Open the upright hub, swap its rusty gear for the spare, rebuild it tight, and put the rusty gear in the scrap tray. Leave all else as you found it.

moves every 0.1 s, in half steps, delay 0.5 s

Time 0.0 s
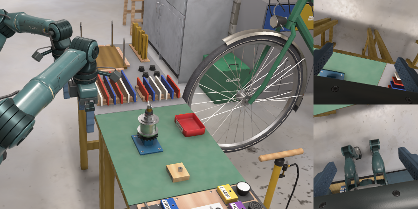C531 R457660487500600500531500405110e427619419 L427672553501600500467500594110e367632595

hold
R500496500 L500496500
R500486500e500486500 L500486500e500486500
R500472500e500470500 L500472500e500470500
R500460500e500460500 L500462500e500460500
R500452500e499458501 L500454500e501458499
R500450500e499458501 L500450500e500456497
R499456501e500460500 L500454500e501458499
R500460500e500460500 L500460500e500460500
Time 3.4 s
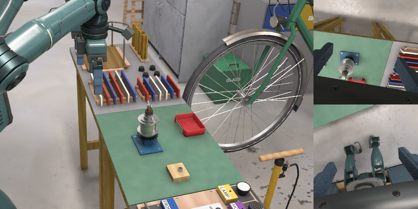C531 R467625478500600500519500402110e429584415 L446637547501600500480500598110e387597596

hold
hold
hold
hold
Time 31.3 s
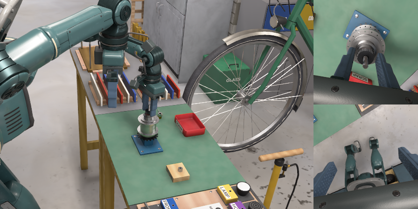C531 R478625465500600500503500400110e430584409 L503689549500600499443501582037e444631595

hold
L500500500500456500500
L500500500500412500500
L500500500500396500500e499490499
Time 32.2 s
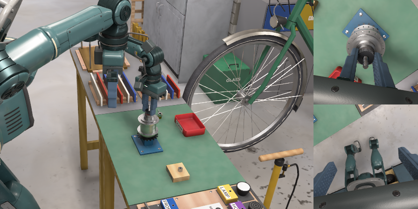C531 R478625465500600500503500400110e430584409 L504689549501600499420501560027e444631595

L499500501499396501500
L499500501500394503500e499486496
L499500501500394503500
L499498501499396501500
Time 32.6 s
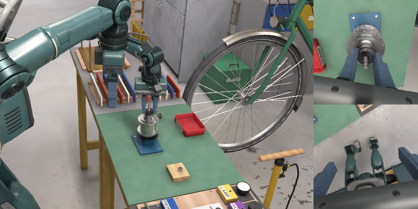C531 R478625465500600500503500400110e430584409 L504689549501600499401501487027e444629595

L497498500499396501500
L497498500499394501500e499488496
L497498500499396501500
L497498500499396501500
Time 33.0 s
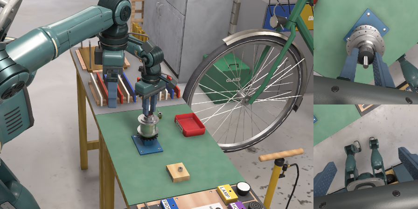C531 R478625465500600500503500400110e430583409 L504689549501600499439500420027e444626594

L497498500499396501500e497484494
L497498500499396501500
L497498500499394501500
L497498500499396501500
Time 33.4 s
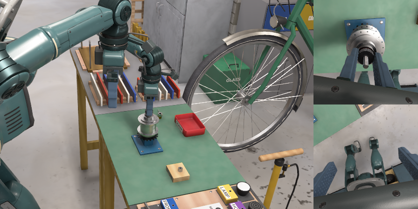C531 R478625465500600500503500400110e430584409 L504689549501600500514500401027e443624593

L497498500499396501500
L499498501500396500500e497480491
L499498501500396500500
L499498501499404501510
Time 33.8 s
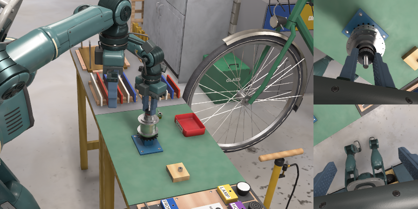C531 R478625465500600500503500400110e430584409 L504689549501600500580499440027e443621592

L499498501500440500500
L500498500500478500500
hold
L500500500500508500500
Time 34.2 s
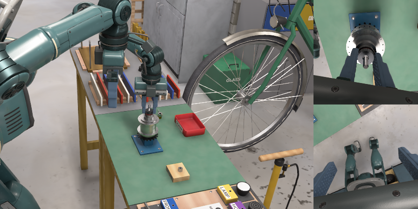C531 R478625465500600500503500400110e430584409 L504689549501600500599499514027e443618591

L500500500500546500500
L500500500500586500500
L500502500500602500500
L500500500501606499500e500510506
